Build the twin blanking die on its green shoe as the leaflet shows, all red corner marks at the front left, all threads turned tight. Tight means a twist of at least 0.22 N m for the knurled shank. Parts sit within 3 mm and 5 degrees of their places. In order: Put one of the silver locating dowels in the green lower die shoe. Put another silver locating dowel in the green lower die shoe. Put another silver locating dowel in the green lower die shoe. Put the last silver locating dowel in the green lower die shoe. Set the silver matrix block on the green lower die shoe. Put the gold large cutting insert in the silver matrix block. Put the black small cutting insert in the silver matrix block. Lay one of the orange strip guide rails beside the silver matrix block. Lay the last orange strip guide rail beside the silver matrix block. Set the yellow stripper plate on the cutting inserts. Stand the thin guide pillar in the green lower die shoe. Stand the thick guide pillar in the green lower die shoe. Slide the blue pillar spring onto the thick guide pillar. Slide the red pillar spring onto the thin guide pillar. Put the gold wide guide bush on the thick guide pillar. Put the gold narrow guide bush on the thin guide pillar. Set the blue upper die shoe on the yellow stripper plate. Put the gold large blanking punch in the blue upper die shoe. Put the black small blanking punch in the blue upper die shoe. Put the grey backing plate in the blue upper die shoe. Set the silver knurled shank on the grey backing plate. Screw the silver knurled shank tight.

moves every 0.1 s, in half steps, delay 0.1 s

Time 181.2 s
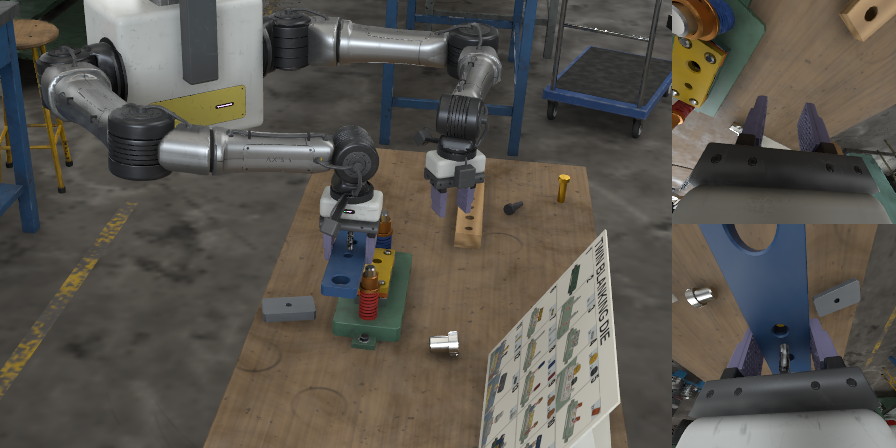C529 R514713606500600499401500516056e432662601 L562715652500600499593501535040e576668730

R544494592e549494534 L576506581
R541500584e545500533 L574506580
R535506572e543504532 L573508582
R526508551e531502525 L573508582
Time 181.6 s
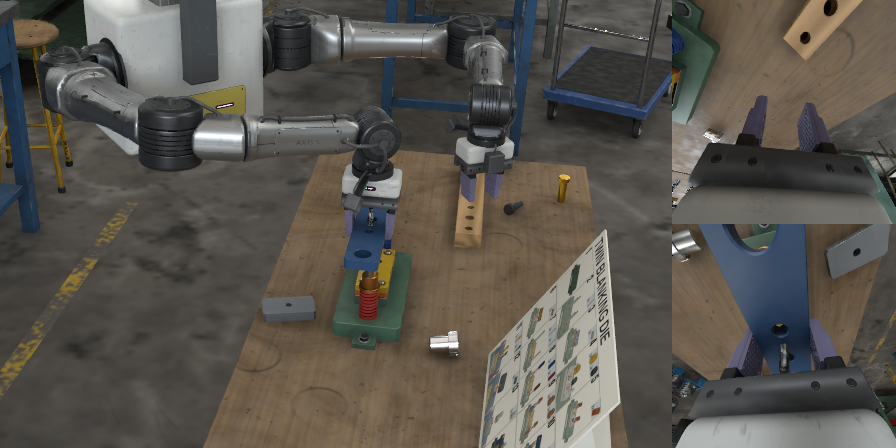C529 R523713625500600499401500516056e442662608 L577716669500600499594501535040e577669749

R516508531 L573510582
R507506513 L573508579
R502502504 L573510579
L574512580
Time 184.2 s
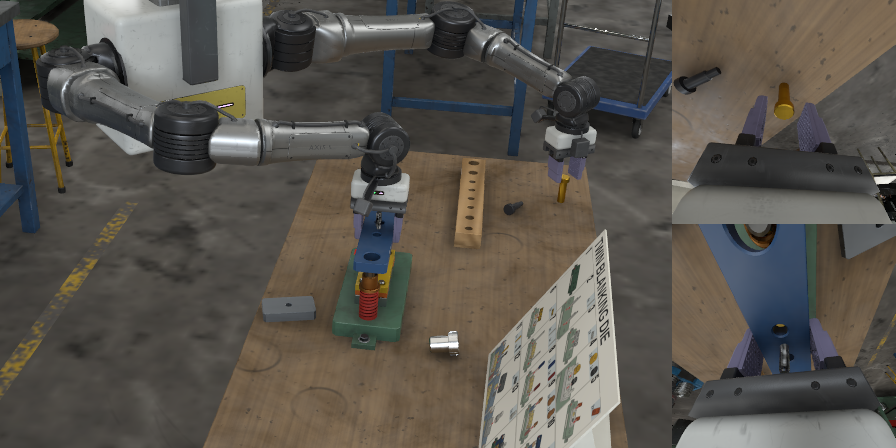C529 R526719631500600500401500515056e447665612 L631737730500600500593500536040e570674781

R500514500
R500512500 L500500500
R500512500
R501518498
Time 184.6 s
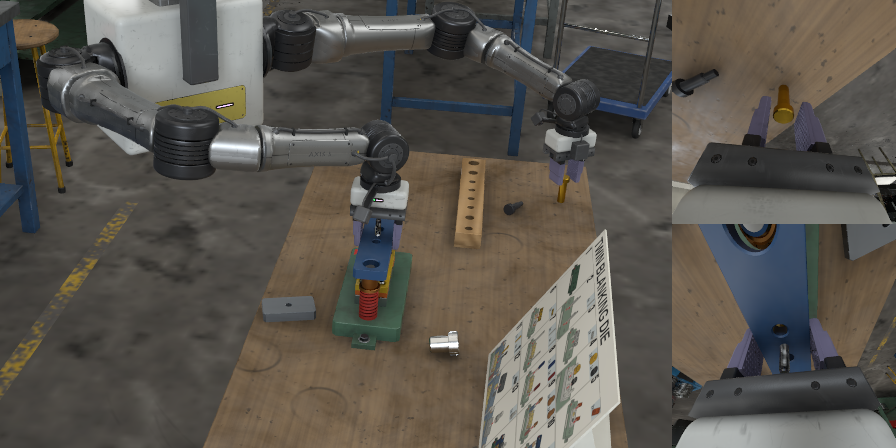C529 R526722631500600500401500515056e447667612 L631738730500600500593500536028e570674781

R500522500
R500522503
R500512500
hold
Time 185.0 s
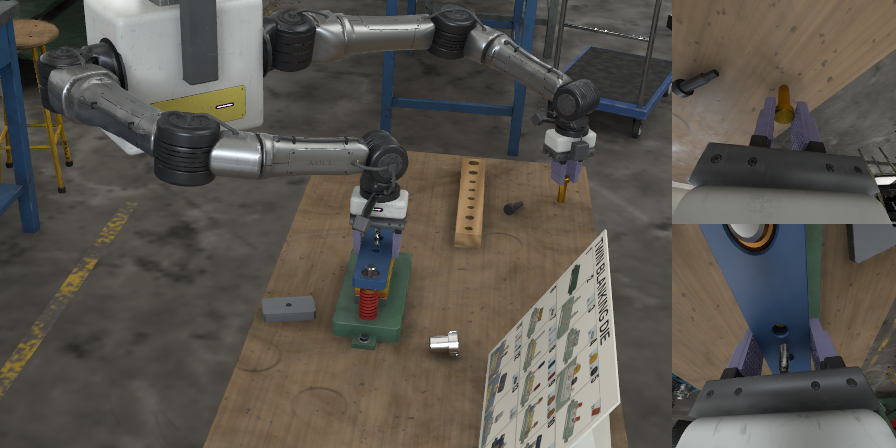C529 R526727631500600500401500515056e447670612 L631738730500600500593500536023e570674781

hold
hold
R500500500500500500510
R500500500500500500508
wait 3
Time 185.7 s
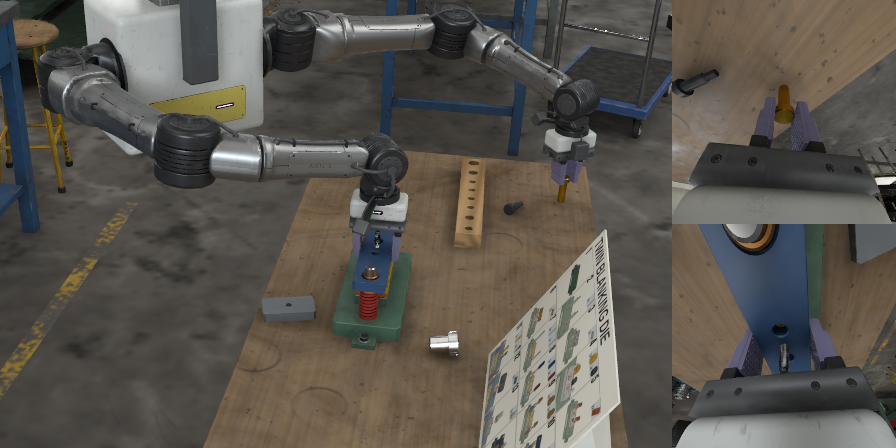C529 R526728631500600500401500515056e447671612 L631738730500600500593500536023e570674781

hold
R500492500 L500494500
R500474500 L500482500
R500452500e500466500 L487470487
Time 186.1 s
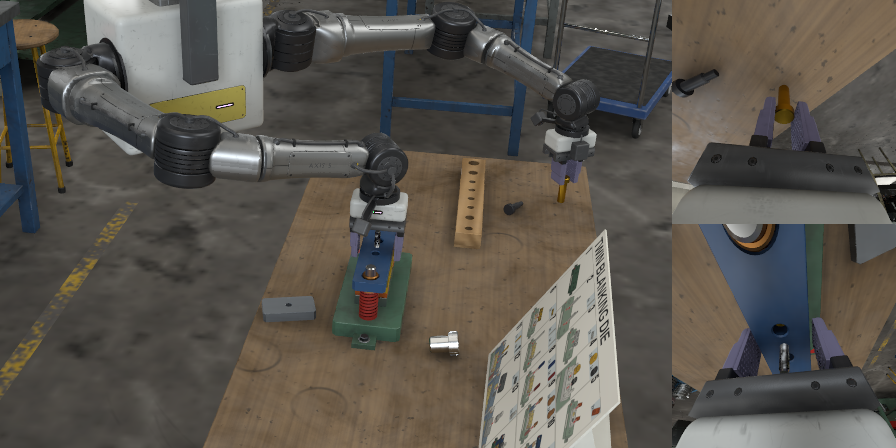C529 R526727631500600500401500515064e447670612 L631738730500600500593500536023e570674781

R503434500 L465462464e498488512
R488436483 L441458445500502500500e498488509
R463456453 L429460435500504500500e499490504
R442480428 L421468429500506500500e503496497
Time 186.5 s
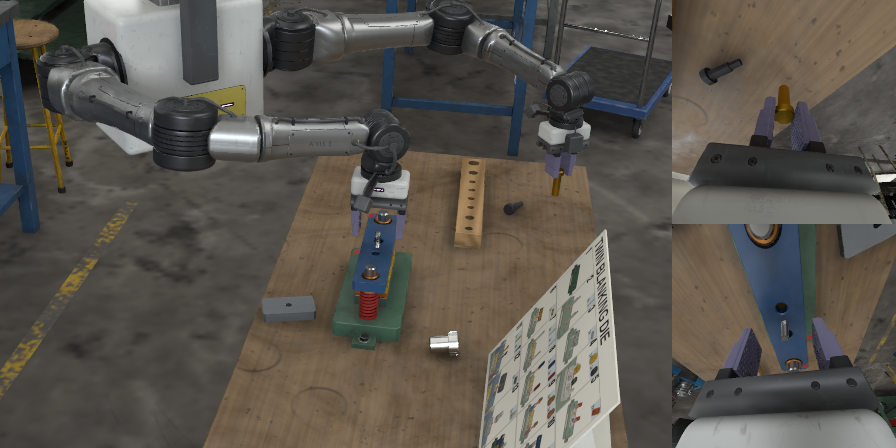C529 R526716630500600500401500515064e446663611 L625731724501600500593499536023e569672783

R434494419 L418470427499506502500e504496488
R433502418 L419470428499508502500e509496482
R434506419 L421470429502508501500e510496475
R434508419 L421472429502506501500e515496468
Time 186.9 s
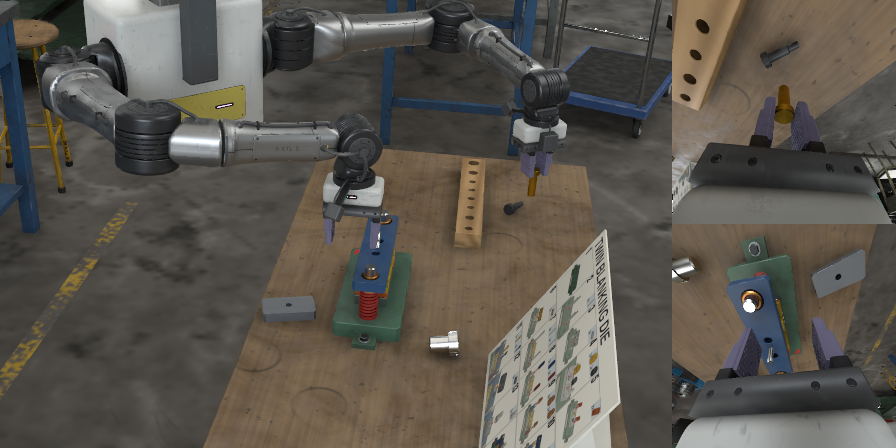C529 R513713614500600500401500515064e432661601 L608724709501600500595500531023e570671781

R434508416 L421474426500506500500e513496462
R434510416 L421474426499506502500e515496456
R434514419 L419476428499508502500e516494448
R434516419 L419476428500508500500e513494442
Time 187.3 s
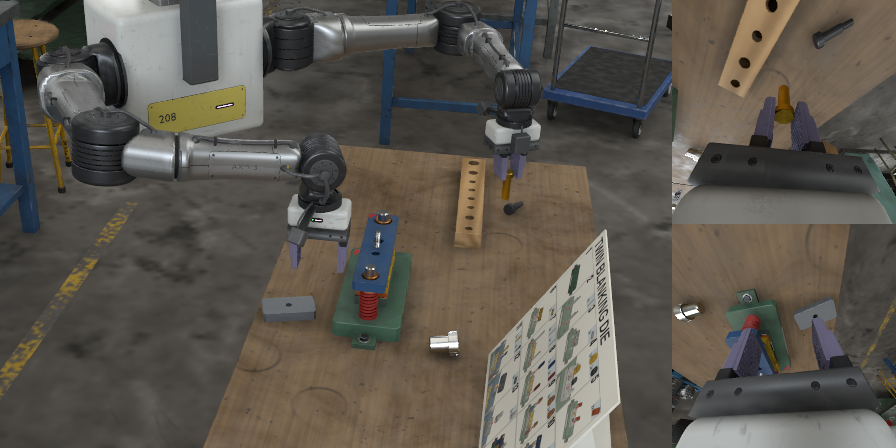C529 R499715597500600500401500515064e418662594 L591719694501600500596499527023e573670774

R434516419 L419476428500506500500e514494437
R439518423 L419476428500506500500e512490430
R447518435 L419476428499508502500
R462518452 L419478428500508500500
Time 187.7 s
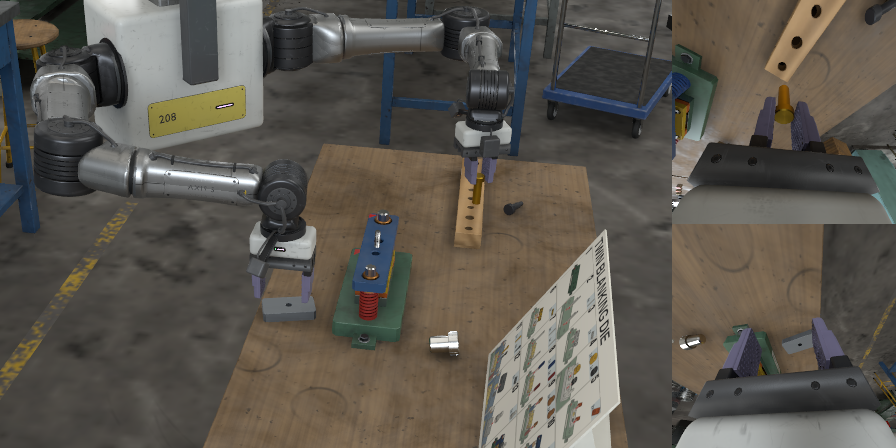C529 R485718580500600500401500515064e405664590 L574714679501600500598499522023e576668761

R475516470 L421480426500506500500
R487512484500500500500 L419480425500506500500
L418480427500506503500e496486409
L419482428499508502500e490484407
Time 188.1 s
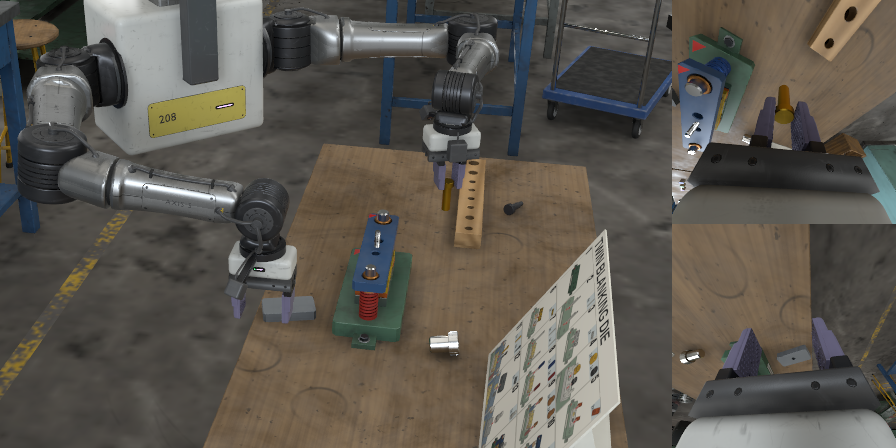C529 R479722572500600500401500515064e400667589 L558710664501600500599499517023e577667743

L419484428500508500500e485488406
L419488428500506500500e479490404
L419490428500504500500e474490405
L429496435e472492416
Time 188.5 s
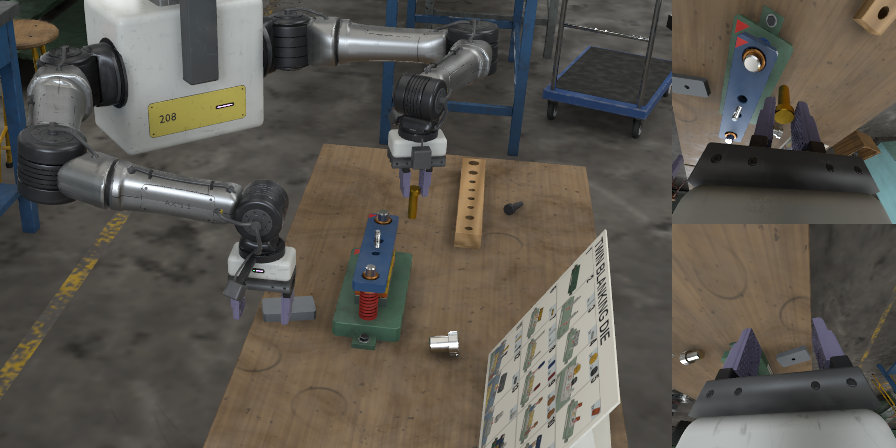C529 R479722572500600500401500515064e400667589 L541706648500600500599500512023e574664723

L443504449500502500500
L462508467
L479512481
L492510491
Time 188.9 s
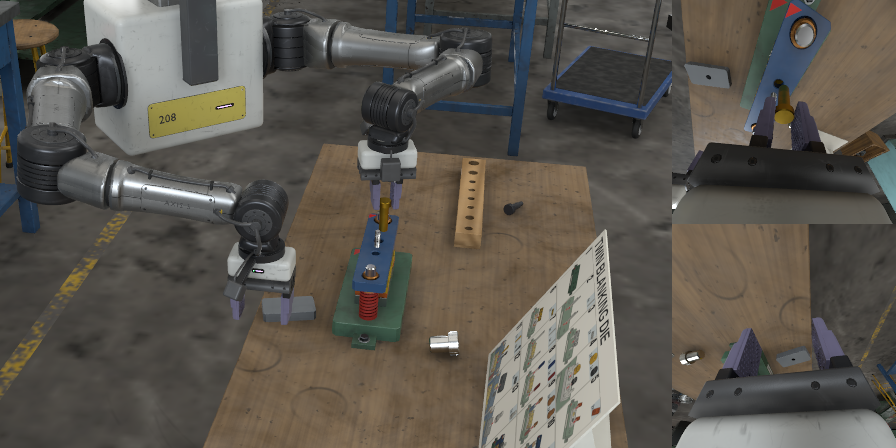C529 R479722572500600500401500515064e400667589 L528707637501600501599499511023e569663708

hold
L500500500
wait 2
L500510503
L499520504499502502500
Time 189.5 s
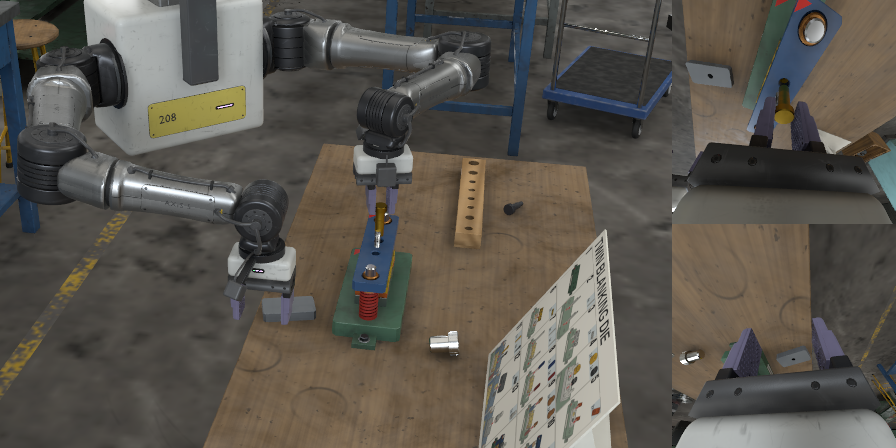C529 R479722572500600500401500515064e400667589 L527708636500600500599500511023e568664706

L499522504
L499518502
R501500498 L500524500
L498534499
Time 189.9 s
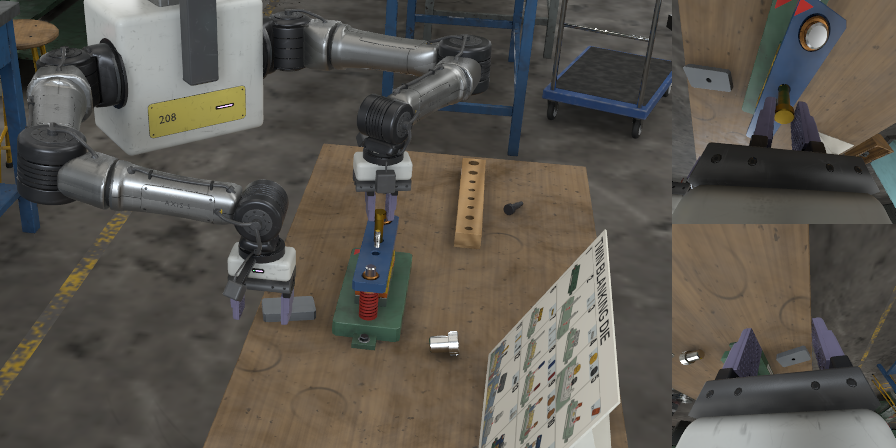C529 R479722572500600500401500515064e400667589 L527712637500600500599500510023e569666707

L498538499
L498536499
L500528500
L500518500
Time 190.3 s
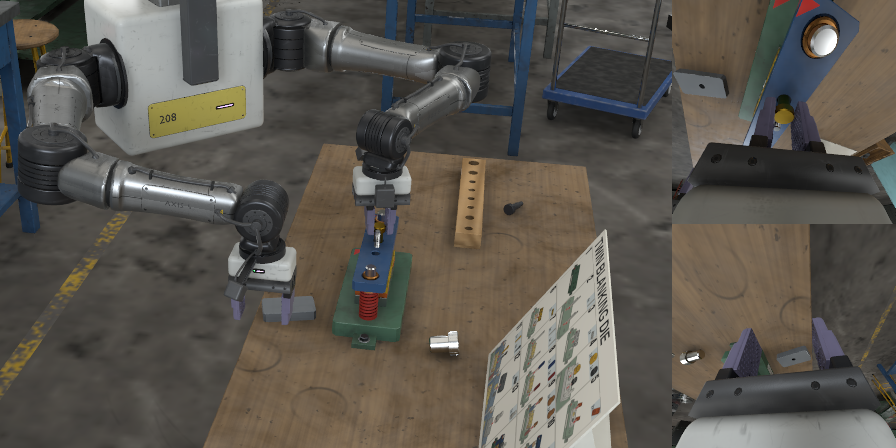C529 R480722572500600500401500515064e400667589 L527719637500600500599500510023e569671707

L498516499
L498516499
L499514502
hold
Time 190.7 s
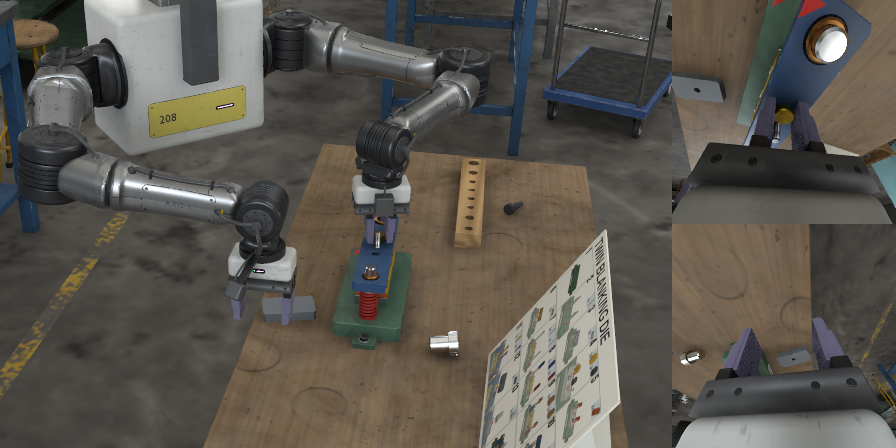C529 R480722572500600500401500515064e400667589 L527723637500600500600500510023e568673707

hold
L500500500500500500510
L500500500500500500509
hold
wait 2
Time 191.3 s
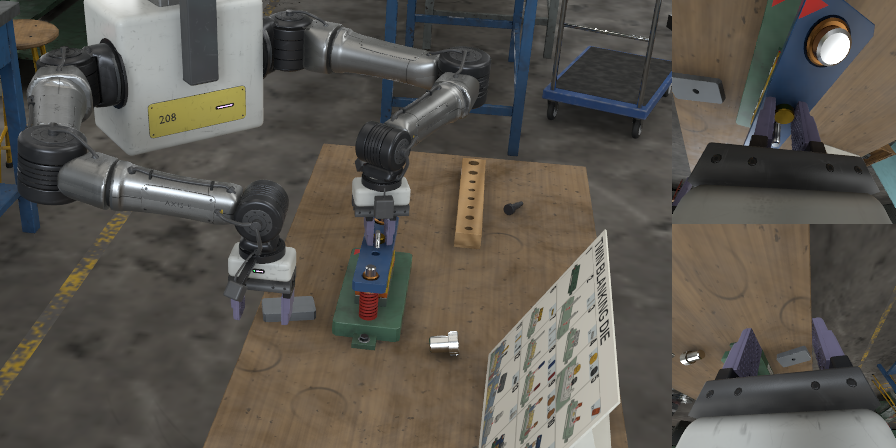C529 R479722572500600500401500515064e400667589 L527724637500600500600500510027e569673707

hold
L500494500
L500466500
Re500502500 L505440504500500500506e503464505
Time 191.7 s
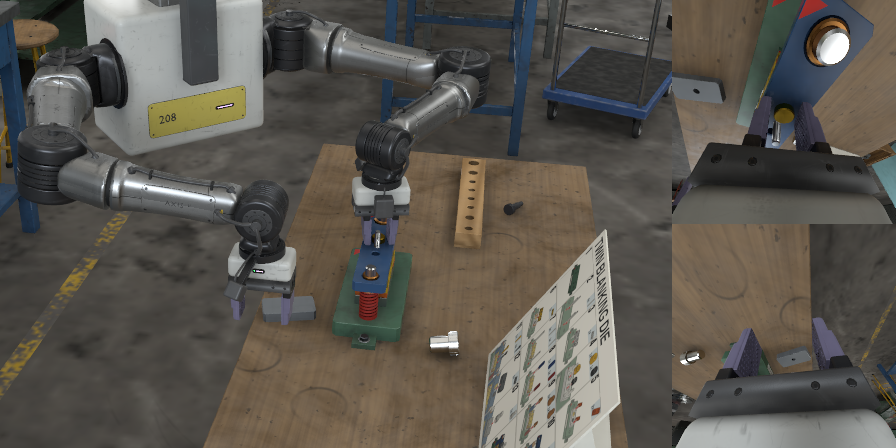C529 R479722572500600500401500515064e400667589 L527723637500600500600500510032e569673707

L529448531504504501500e515468535
Re500502500 L556474561509508502500e526482564
L573498582516514500500
L576506584520520501500
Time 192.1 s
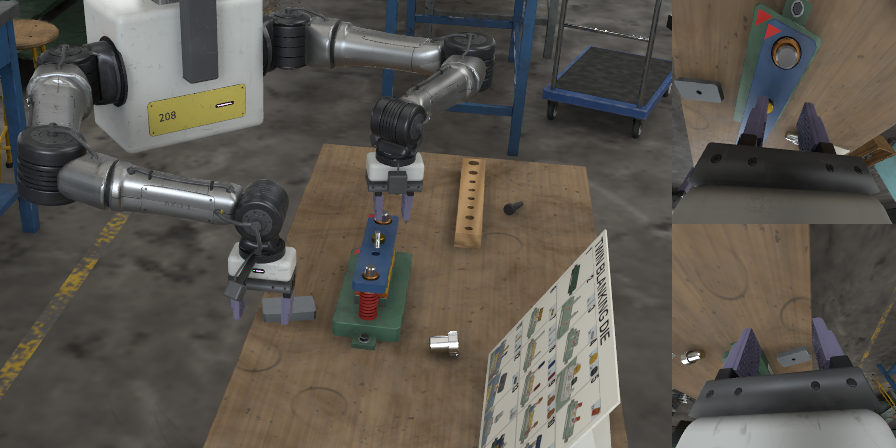C529 R480722572500600500401500515064e400667589 L535714645499600503600500506038e571667714

L576512581523524500500
L576514581524526499500
L576516584524526496500
L576516581524524496500
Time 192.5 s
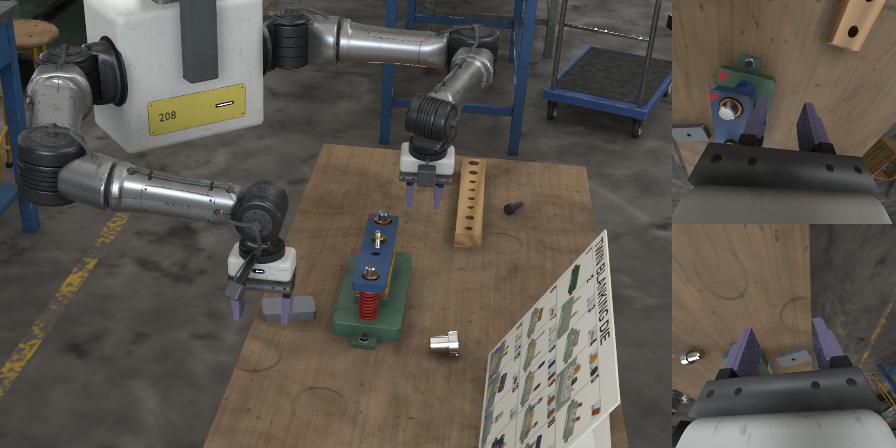C529 R479722572500600500401500515064e400667589 L550717662502598519599500488038e575668729

L577516580522524495500e504496559
Re500498500 L577518580522526495500
L577518583523526493500
L579520581523526490500
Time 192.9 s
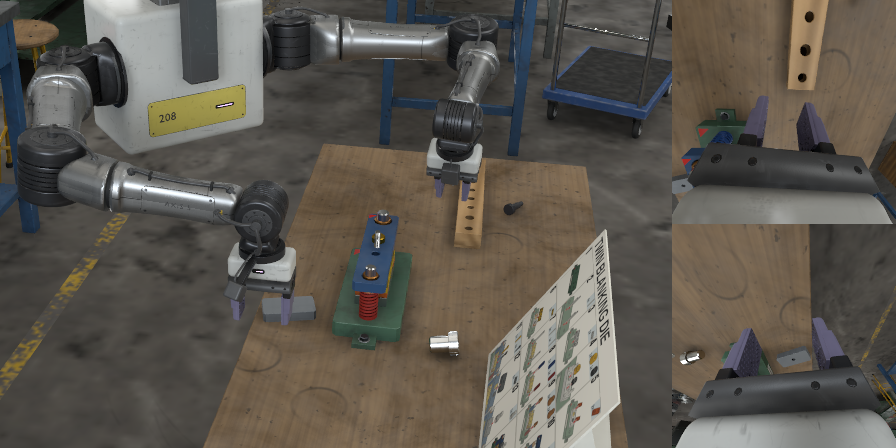C529 R479722572500600500401500515064e400668589 L566720679510594534596501471038e577668742

L577524580522524489500
L576522578522524489500
L576524578522524489500
L577526577520526488500
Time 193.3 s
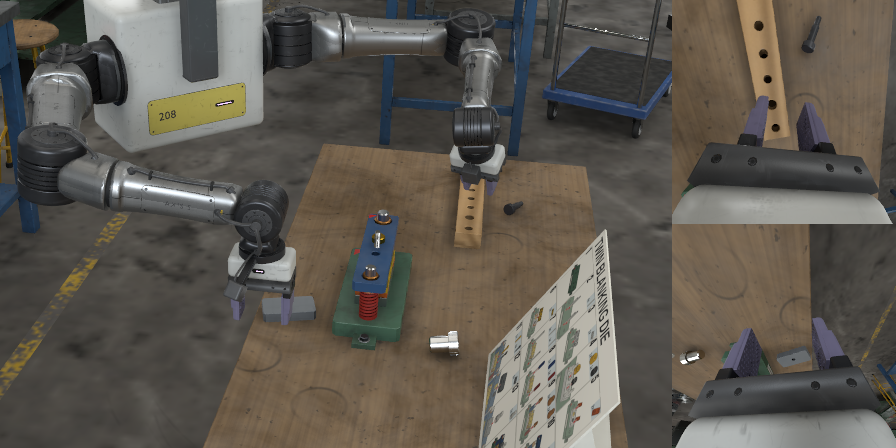C529 R479722572500600500401500515064e400667589 L583725696523586545589500454038e577669754

L575528576517524488500
L571532572516520490500
L561534559511514493500
L546534545504508495500
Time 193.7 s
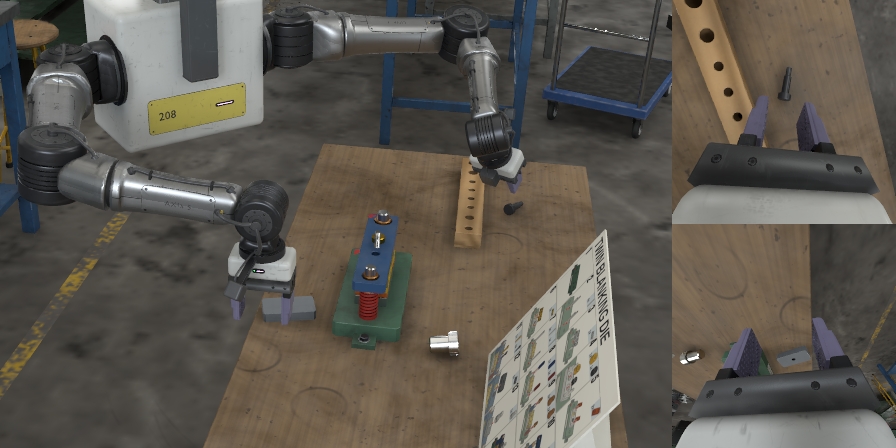C529 R479722572500600500401500515064e400667589 L598731712537578551581501441038e575671765

L527528527
L511520512501500498500
L503510503
hold
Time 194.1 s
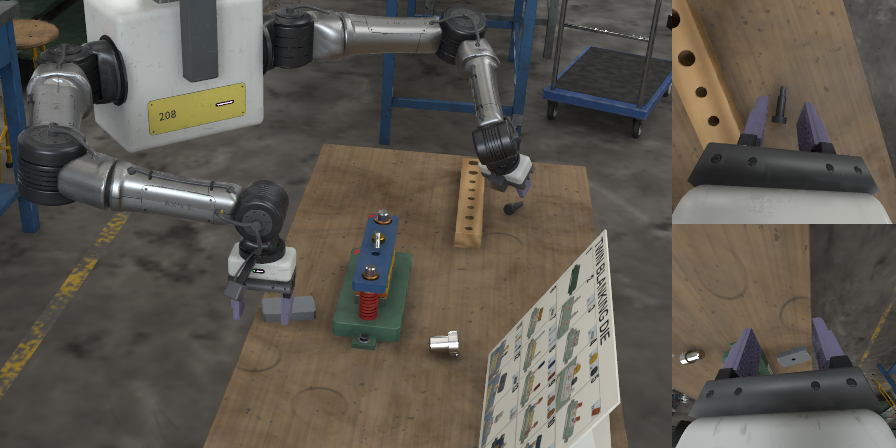C529 R479722572500600500401500515064e400667589 L603736717539577551579500439038e574672769

hold
hold
L498516499500502500500
L498532499500504500500
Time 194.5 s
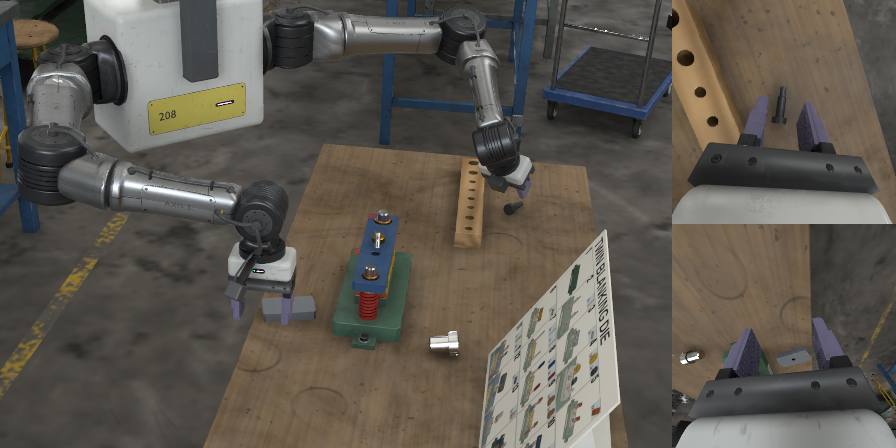C529 R479722572500600500401500515064e400667589 L603737717539577551579500439038e574672769

L499542502
L499540502
L500532500
L501520498498500499462
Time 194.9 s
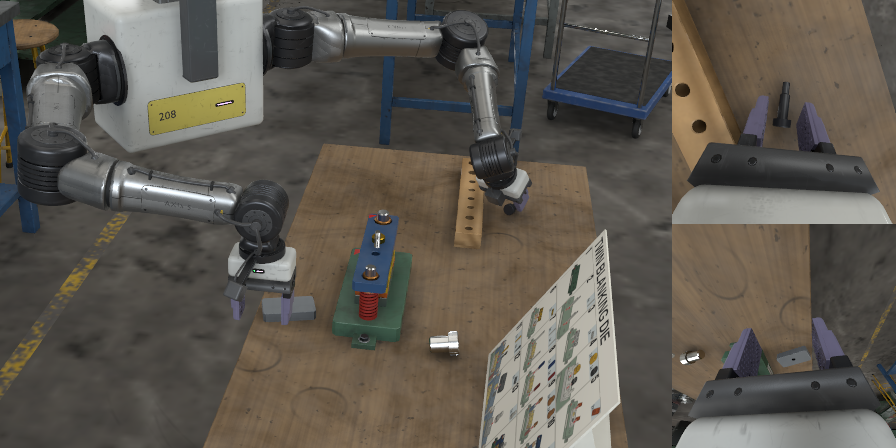C529 R479722572500600500401500515064e400667589 L603745717540577551578500438038e574675767

L501510498
L500502500500500500500
L500500500
hold
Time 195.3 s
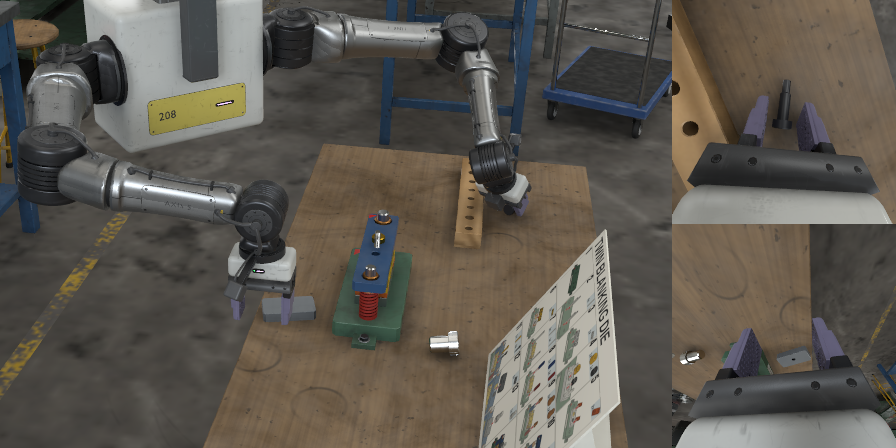C529 R479722572500600500401500515064e400667589 L603747717540577550578500438033e574675766

hold
hold
hold
L500498500
L500488500
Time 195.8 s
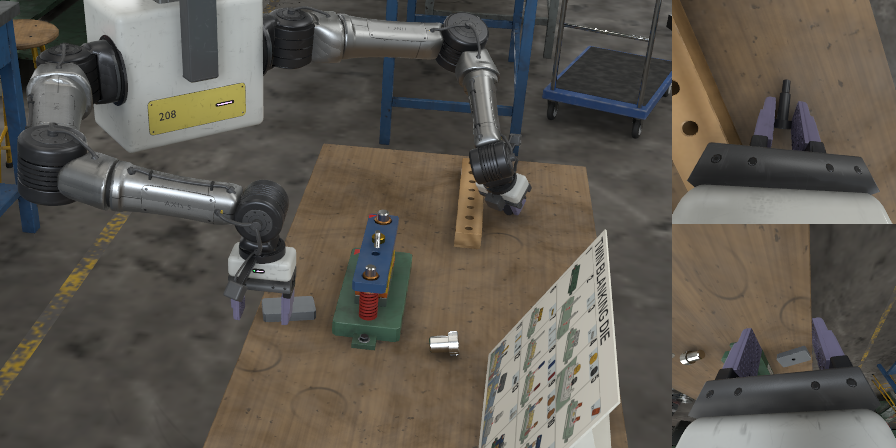C529 R479722572500600500401500515064e400667589 L603747717540577550578500438023e574675766

L500478500496500502500
L501478496480500515500
L502486494463500530500
L502492494450500540500
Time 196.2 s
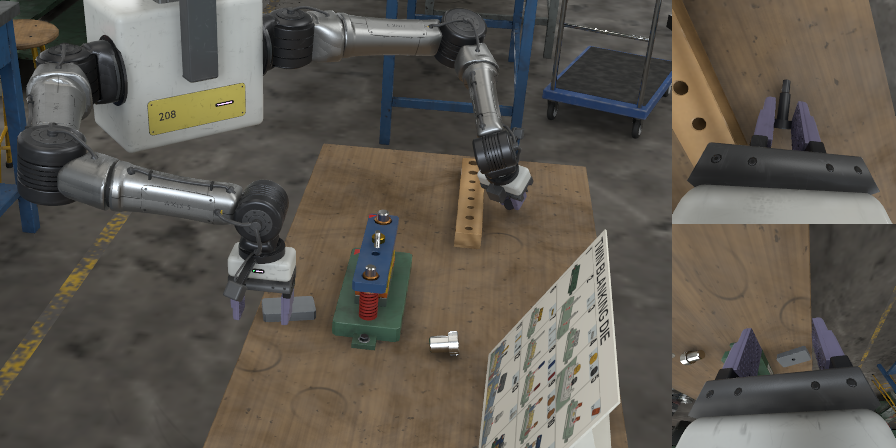C529 R479722572500600500401500515064e400667589 L603743716534584543578500438023e574674769

L500492490442498546500
L498490486440498549500
L498488486440500549500
L500488487440500546500
